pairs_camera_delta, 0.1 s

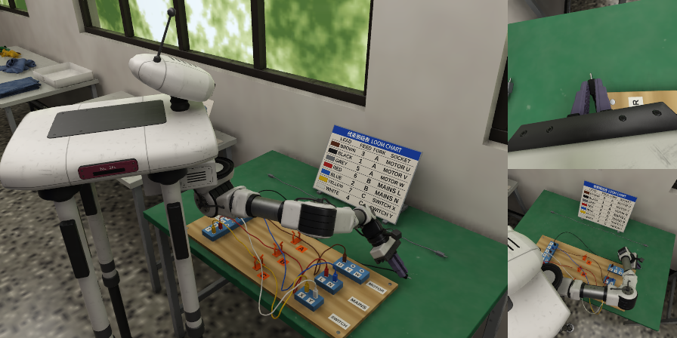R 489 339 1459, 57 82 -1, -61 41 -68, 12. Base. Camera 1080, -5 -88 -48

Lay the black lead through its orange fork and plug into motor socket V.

position x=-10 y=-48 z=-20 rotation rx=+3.4 ry=-2.8 rz=+3.8 grip=-12 | base forward=+0 left=+0 turn_left=+0.0
